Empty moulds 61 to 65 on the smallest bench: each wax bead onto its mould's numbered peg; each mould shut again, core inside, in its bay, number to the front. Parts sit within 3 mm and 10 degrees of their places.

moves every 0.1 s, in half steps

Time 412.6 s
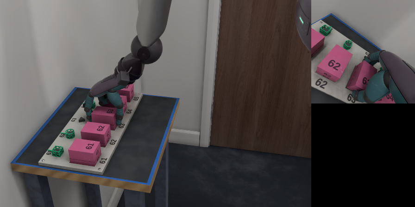C532 R464638452499600495403500523056t515510624i524581626m506581625r490542556l478541551e512500449

hold
R502500498506500498500
hold
hold
hold
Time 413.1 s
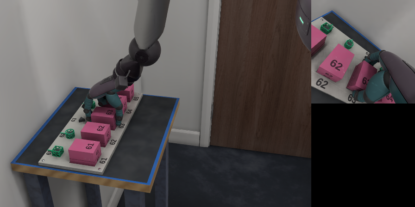C532 R464638452500600500403500523056t515510624i524581626m506581625r490542556l478541551e510500443

R504500500t500508500i500496500m500495500r500501500
R506500500t500502500i500499500m500499500r500501500
Rt500499500i500502500m500501500r500499500
R504496500t500497500i500504500m500503500r500499500
R502486500t500494500i500507500m500507500r500499501l500500501
R500476502i500506500m500507500r500498503
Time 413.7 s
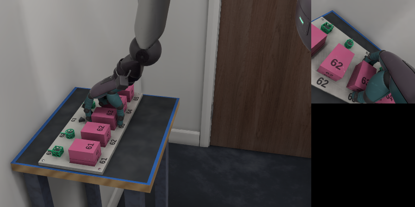C532 R465637452500600500403500523064t515507625i524586626m506585625r490541557l478541552e510500443

R498472502500498500500t500498500r500499506l501498505
R498474502t500504500i500496500m500495500r500499508l501498507
Ri500496500m500495500
R500494500t500504500i500496500m500495500
Rt500504500i500496500m500495500l500500501
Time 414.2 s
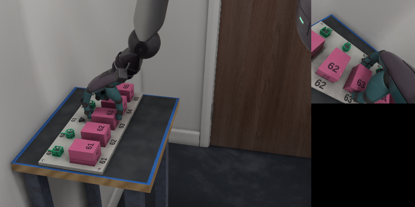C532 R464633452500600500402500522063t515507625i524585626m506584625r490540565l479539559e511496443

Ri500496500m500495500
Rt500499500i500496500m500499500
Ri500499500
Rt501504500m500498500
Rt501510500i499497500m500495499r500501498l500500498
Rt501513499i499495499m500494498r500500497l501500497
hold
R502494502t500512499i500494499m500493499r500500497l501501497
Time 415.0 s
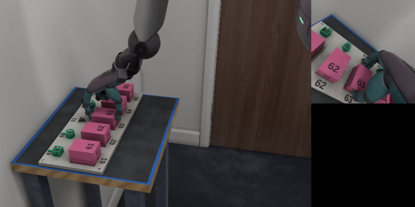C532 R464633452501600500402500522057t515509624i524581625m506581625r491540563l479539557e511496443

R502486502r500500497
R502470502l500500498
R502454500r500500497l500500498
R506452498
R510460498r499501497l500501498
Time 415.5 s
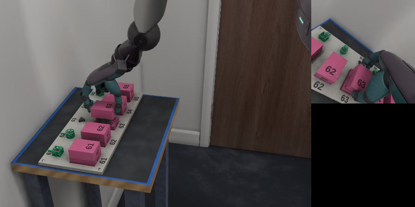C532 R464627452500600500402500522056t515510624i524581625m507580625r491540559l479540553e513490443

R530476495
R558488489
R590498482r500501499l500501499
R616510476
R616524476
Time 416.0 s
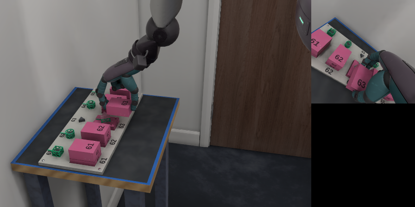C532 R477625449500600500402500522056t515510624i524581625m507580625r490541557l478542551e515486442

R596542480r500502499
R564554485
R536560493
R516552498
R506538500
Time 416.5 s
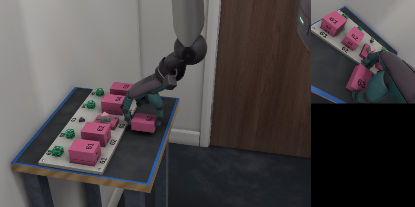C532 R491636446500600500402500522056t515510624i524581625m507580625r490543556l478542551e511497443

R502522500
hold
hold
hold
R504500500t500509500i500496500m500495499
R506500500t500503500i500499500m500498500
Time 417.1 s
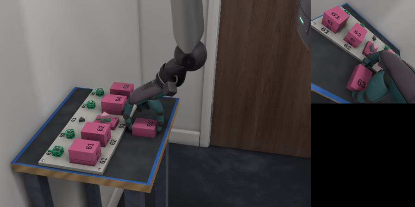C532 R491639446500600500402500522056t515509624i524581625m507581625r490543556l478542551e511500443

R506498500t500499500i500501500m500501500
R506496500t500497500i500503500m500503500
R504488500t500495500i500505500m500505500
R502476502t500494500i500507500m500508500r500498504l501498502
R498456502500504502500t500498500m500505500r500499504l501497503
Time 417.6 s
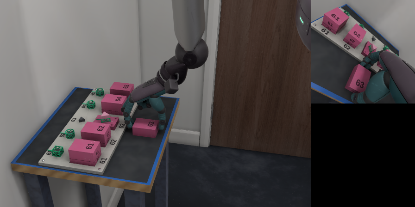C532 R492637446500600500402500522068t515504624i524587625m507587625r490542557l478541552e511498443

R492442504500510502500i500502500r500498507l500498505
R478446506500528502500
R460460509502546500500t500506500i499493500m500494500r500499506l500500505
R444478513502564500500t500512500i499487500m500488500
R434488515502574500500t500512500i500487500m500488500
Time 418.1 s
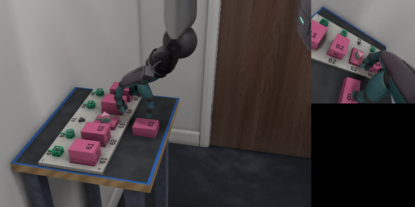C532 R484628448500600501413499549053t515512624i523579625m507580625r490540566l479539559e512489434

R440496513502572502500t500511500i500488500m500488500e493512364
R448498509502562502500t500510500i500490500m500488500e497522362
R456498507502554502500t500509500i500495500m500495500
R458496507502548502500t500499500i500499500e508538376
R458496505502544504500t501503499i500497500m499497499r500500499l500500499e506536416
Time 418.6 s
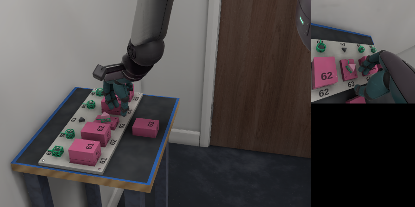C532 R473627451500600502442498582032t515522625i524569625m507570625r490540566l479539559e512493408

R462498503500538504500t501500500i500499500m499499500l501500500e498520478
R466500505500538502500t500506499i500498499m500498499e491504536
R472500507500536500500t500501500i500499500m500499500l500500501
R478500510500534500500t500502500
R484498506500526500500t500505499i500497500m500497500r500500499l500500499
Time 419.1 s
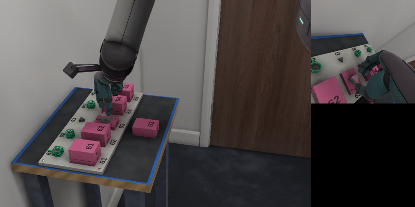C532 R466627452499600503466497594026t515526624i524566625m506567625r490540566l479539560e510495411

R492498504500516500500t500500501i500501500m500501500r500500501l501500500
Rt500500501i500501500m500501500r500500501
Rl500500501
hold
hold
R500510502
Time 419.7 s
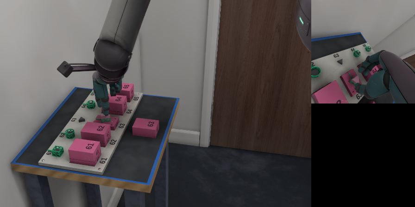C532 R465627452499600503470497595025t515527625i524567625m506567625r490540566l479539560e510495414

R500522502
R500534502500502500500
R502536500
R504530500
R502520500t500507499i500496500m500496500
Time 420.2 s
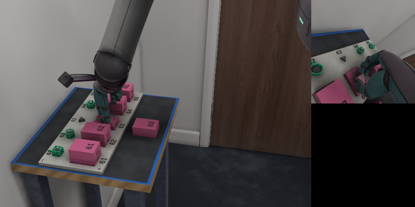C532 R465634452499600503471497596025t515527625i524566625m506567625r490540566l479539560e508501415

R502510504
Rt500506500i500496500m500496500
R502500506t500503500i500496500m500496500
Rt500503500i500496500m500496500
Rt500498500i500495500m500496500
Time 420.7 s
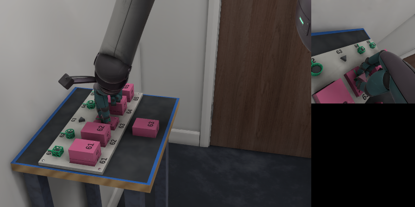C532 R464635452499600503471497596012t515533625i524560625m506561625r490540566l479539560e508502415

Ri500495500m500498500
Ri500495500m500501500
Ri500494500
Ri500494500
Rt500505499i499498499m500498500r500500499l500500499
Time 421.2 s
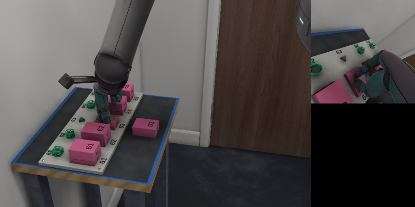C532 R464635452499600503471497596012t515531625i525554627m506561625r490540566l479539560e508502415

Rt501509498i498497498m500496499r500500497l500500498
Rt501511497i498497497m500495498l501500497
Ri499495498r500500497
R502498502t501506498m500497499r500500497l501501497
R502492502r500500497
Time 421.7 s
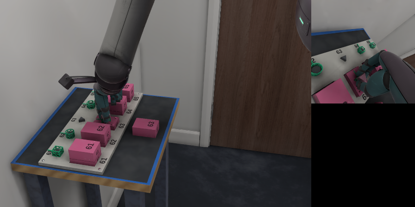C532 R464635452499600503471497596009t515533624i524555626m506559625r490540562l479540556e508503415

R502484502r500500497l500500498
R502472500i499496499r500501498l500501498
R502466500
R502470500
R498480502r499501499
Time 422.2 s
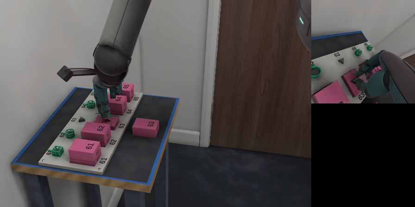C532 R464629452499600503471497596009t515533624i524555626m506559625r491541559l479541554e509498415

R482488506
R464494511
R438498517500498500500e491526532
R422502521
R426506519
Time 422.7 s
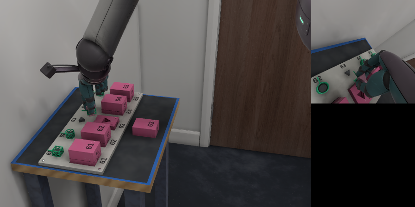C532 R453629455499600503470497595009t515533624i524555626m506559625r490542559l479541553e508500421

R446512515
R470510507
hold
hold
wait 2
R502502500500502500500
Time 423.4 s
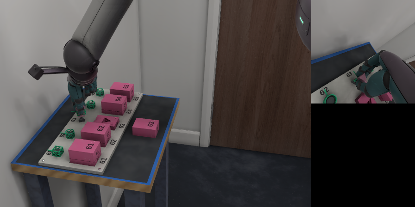C532 R447631456499600503470497595009t515533624i524555626m506559625r490542559l479541553e507506425

R502504500500504500500
R502508500
R502508502
R502510502
R502510502
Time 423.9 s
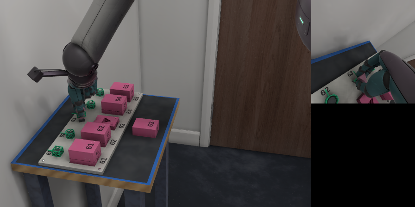C532 R447632456499600503472497596009t515533624i524555626m506559625r490542559l479541553e507508425

R502512502
R502512502
R502512500
R502510500
R502508500
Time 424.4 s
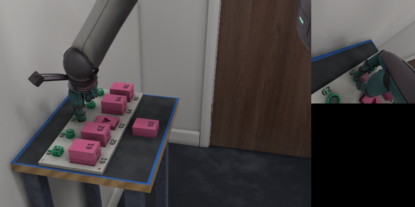C532 R447635456499600503472497596009t515533624i524555626m506559625r490542559l479541553e507510425

hold
hold
hold
R504498500t500504499m500498499
R504498498t500501500i500499500m500499500
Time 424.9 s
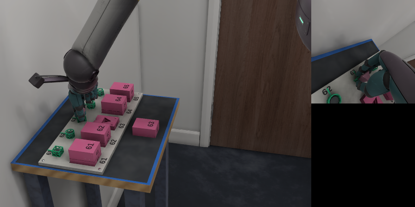C532 R447636456499600503472497596009t515533624i524555626m506559625r490542559l479541553e507511425

Rt500499500i500501500m500501500
R504494498t500497500i500503500m500503500
R504482502t500495500i500506500m500505500
R502470504500498500500t500491500i500514500m500511500r500499503l500499502
R500466506t500495500i499513499m500508500r500498503l500498503
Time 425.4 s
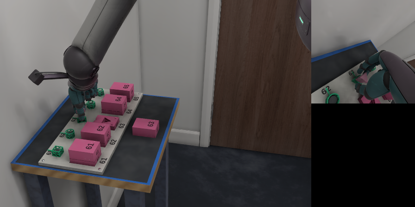C532 R447633456499600503472497596026t515525624i524566626m506567625r490541560l479540555e507509425

R502470506500496502500t500507500i500496499m500496500r500499507l500499506
R502482504t500507500i500493499m500495500
R502492502t500506500i500494500m500495500
Rt500505500i499495500m500495500
hold
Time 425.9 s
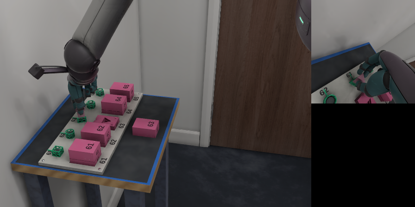C532 R447630456498600503470496595012t515533624i524560626m506561625r490540566l478539560e507505425

Rt500504500i500494500m500495500
Rt500499500i500494500m500495500
Ri500494500m500499500
Rt500504499i499498499m500499499
Rt501510497i499498498m500498498r500500499l501500499
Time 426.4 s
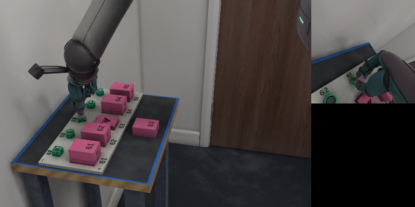C532 R447630456498600503470496595009t514532625i524555626m506558625r490540566l478539560e507505425

Rt502515496i499497498m500496498r500500497l501500497
Rt502511497
Rt501509498r500500497l501500497
Ri498494498r500500497
R502494502r500500497l500500498
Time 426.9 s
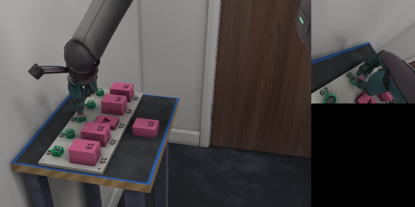C532 R447630456498600503470496595007t515535624i524556626m506558625r490540562l479540556e507505425

R502488502r500500497l500500498
R504482502t501509497r500500497l500500498
R504480500i499494498r500501497l500501498e502486496
R516482498t501510497l500501498e504480490
R534490495m500495498r500501498l500501498e504478482
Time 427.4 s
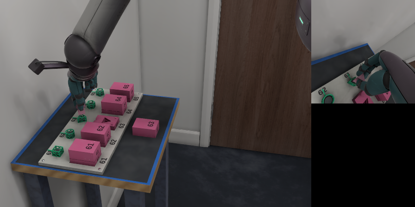C532 R448627456498600503470496595006t515536624i524556626m506558625r490541558l478541552e508502424

R558496489r500501499e507472472
R578500485500502500500i498493498r500501499l500501499e509468462
R582504484e509474456
R568508487t501511497r499501499e505490462
R544510491r499501499e502498476
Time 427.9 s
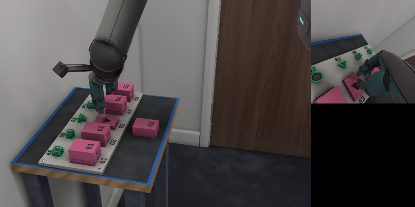C532 R463628453498600503471496596006t515535624i524556626m506557625r490542556l478542551e509497416

R522508496r500501499e500504490
R510504500e500502498
Re500502500
hold
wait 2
R502500500500506502500
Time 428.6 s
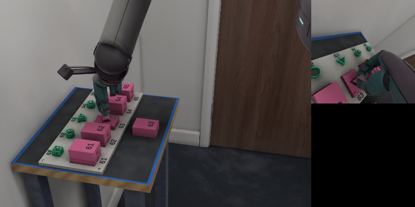C532 R464629452499600503471497596006t515535624i524556626m506557625r490543556l478542551e509497415

R504502498500510506500
R504506498500510506500
R504508498
R502510500
R502510502
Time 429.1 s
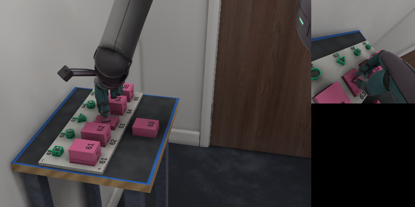C532 R465630452496600503476496597006t515535624i524556626m506557625r490543556l478542551e509499414

R502510502
R502510502
R502510502
R502510502
hold
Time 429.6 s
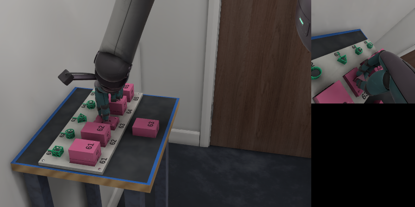C532 R464633452496600503476496597006t515535624i524556626m506557625r490543556l478542551e509501414

hold
hold
R504500498t501506498i499496498m500498499
R504500496t501500500i500499500m500499500
R504498496t500498500i500502500m500502500
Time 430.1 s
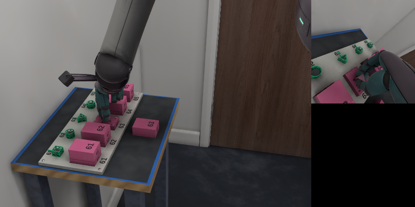C532 R465633452496600504476496597008t515534625i524556626m506558625r490543556l478542551e509502413

R502496498t500499500m500501500
R502486500t500498500i500503500m500503500
R502474502t500495500i500508500m500506500r500500501l500500501
R506462502500498500500t500483500i501520499m500518500r500500503l501498503
R510458500500492500500t500473500i499524500m500528500r500497505l501497504e510462486
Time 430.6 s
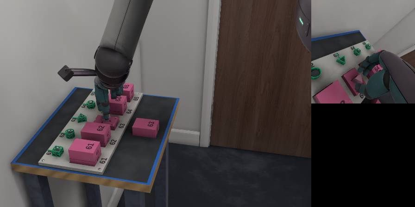C532 R465629451496600503475496597035t515522625i525572626m506572625r490542558l478540553e509498414

R522466496500474498500i499521499m500521500r500498506l501498505
R534480495500458498500t500488499i499512499r500499503l500499504
R540492493500454498500m500503500r500500502l500500503e522506400
R540496495500460496500i500502500r500500502e520510416
R538498497500464496500l500500502e506498480
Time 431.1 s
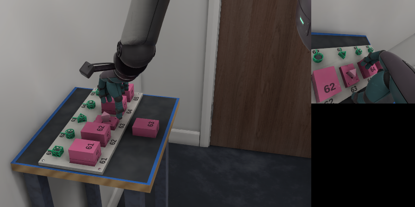C532 R471626450497600503450496586068t515506624i524589625m506588625r490540563l478539558e513495399

R536500499500466496500r500500502e495476546
R532500497500466498500r500500502e488468588
R538500493498456498500e490464628
R550498489498440498500e495466652
R560500487498426498500e501476656
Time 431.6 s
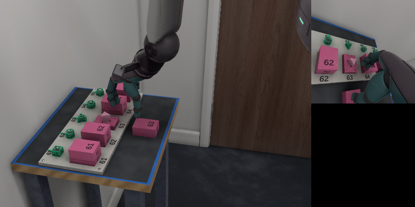C532 R480626449499600503424498565068t515505624i524589625m506588625r490540566l478539560e512489417

R566508483496418498500
R564516481496422498500
R552524485494438498500
R536522491496460500500
R520516496498478500500
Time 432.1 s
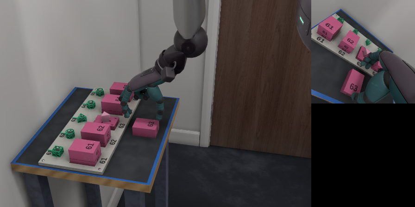C532 R491630446500600500403500524068t515505624i524589625m506588625r490540566l478539560e513490440

hold
hold
hold
R504510502
R504522504
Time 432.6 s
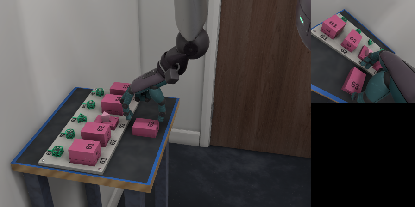C532 R492631446500600500402500522068t515505624i524589625m506588625r490540566l478539560e512492442

R504536504
R504540502
R502532502
R502520500t500506500i500494500m500495500
R500510502
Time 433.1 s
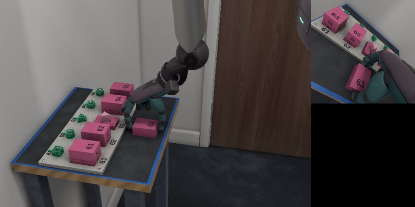C532 R492638446500600500402500522063t515508624i524585625m506586625r490540566l478539560e511499442

R498504502t500506500i500494500m500495500
Rt501500500i500495500m500495500
Ri500499500m500495500
Rt500503500m500500499
Rt500509500i500498500m500499499r500500499l501500499
Rt500514500i499495500m500497499r500500497l501500497
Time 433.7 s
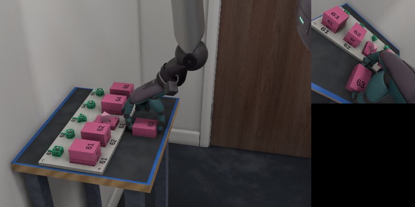C532 R491638446500600500402500522059t515508624i524582625m506583625r490540565l479539559e510499442

Rt501514500i499494500m500495500
Rt501513499i499493499m500494499r500500497l501500497
Rr500500497l501501497
R500492500
R502480500i500494500r500500497l500500498
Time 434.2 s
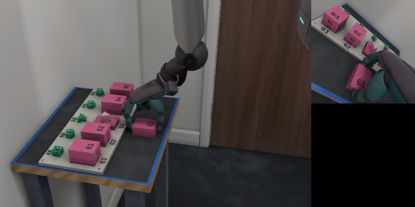C532 R491638446500600500402500522056t515511624i523581625m507582625r491540561l479540555e511499442

R498460502l500500498
R490438504r499501497l500500498
R468432509
R436444517
R406464522r500501499l500501499
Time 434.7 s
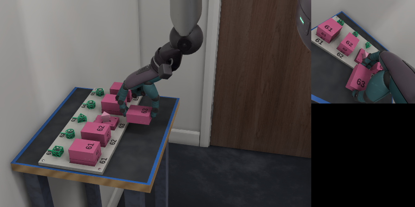C532 R486627447500600500402500522056t515511624i524581625m507582625r490541557l479540552e514488442

R385482528
R392492526
R416502520t500511499r500501499l500501499
R448504513
R474502508
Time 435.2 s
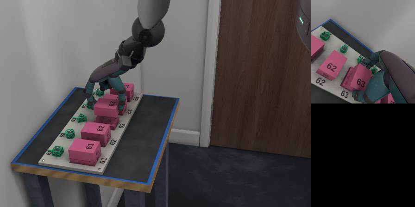C532 R466626452500600500402500522056t515511624i524581625m507582625r490542556l478541551e514489443

hold
hold
hold
R502500500
R504504498
R506508498498500500500
